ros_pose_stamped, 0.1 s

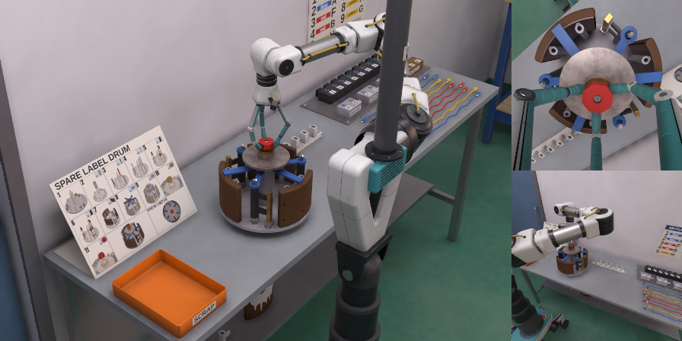R 471 -193 256, -2 0 -100, 92 39 -1, 39, tips 0 -26 199, 23 14 199, -21 12 199. Base. Camera -717 1335 1463, 52 -65 -56, -78 -63 1
pose: {position: {x: 0.4710, y: -0.1931, z: 0.2564}, orientation: {x: -0.551, y: -0.834, z: 0.004, w: 0.007}}
gripper: {position: 0.0393}
thumb: {thumb_x: 0.0000, thumb_y: -0.0263, thumb_z: 0.1986}
index: {index_x: 0.0234, index_y: 0.0145, index_z: 0.1990}
middle: {middle_x: -0.0214, middle_y: 0.0115, middle_z: 0.1987}
base: {forward: 0.0000, left: 0.0000, turn_left: 0.000}

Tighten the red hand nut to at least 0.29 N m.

pose: {position: {x: 0.4692, y: -0.1905, z: 0.2572}, orientation: {x: -0.781, y: -0.625, z: 0.007, w: 0.006}}
gripper: {position: 0.0243}
thumb: {thumb_x: 0.0000, thumb_y: -0.0068, thumb_z: 0.1928}
index: {index_x: 0.0014, index_y: -0.0007, index_z: 0.1910}
middle: {middle_x: 0.0012, middle_y: -0.0005, middle_z: 0.1903}
base: {forward: 0.0000, left: 0.0002, turn_left: 0.000}
